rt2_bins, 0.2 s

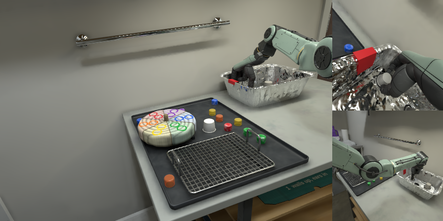R 829 117 34, 0 0 -100, 77 64 0, 26, tips 19 25 148, 19 87 150, 8 53 79, -13 50 70. Camera -122 405 386, 91 7 -41, 3 -99 -10

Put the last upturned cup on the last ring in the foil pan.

0 127 128 138 128 128 128 199 128 129 128 128 128 128 128 128 131 128 128 131
